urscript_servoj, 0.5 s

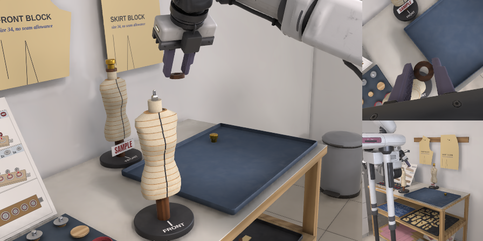R joints -106 94 68 106 72 78 14, 626 339 1082, 52 -16 -84, -29 -96 1, 31. Torso joints 626. Base. Camera 25 831 1213, 74 -61 -30, -65 -76 -5
servoj([-1.8535, 1.6336, 1.1916, 1.8479, 1.2493, 1.3545, 0.2483])
rq_move(184)
set_torso([0.626])
set_base([0.000, 0.000, 0.0000])

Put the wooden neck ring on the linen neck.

servoj([-1.8974, 1.6199, 1.1959, 1.6907, 1.2570, 1.3992, 0.3639])
rq_move(194)
